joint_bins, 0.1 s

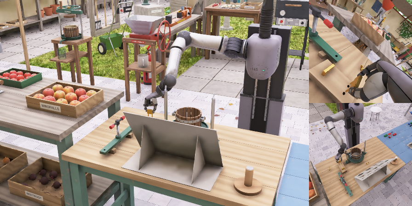R joints 132 68 14 94 60 61 -50, 455 -499 102, 18 0 -98, 0 -100 0, 17, tips 13 19 104, 13 60 105, 5 37 54, -8 35 49. Torso joints 777. Base. Camera 2060 315 938, -82 -40 -40, -43 90 -2

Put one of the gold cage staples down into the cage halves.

138 130 133 127 132 132 108 7 128 128 128 128 128 128 128 128 128 128 128 128 128 128 128 128
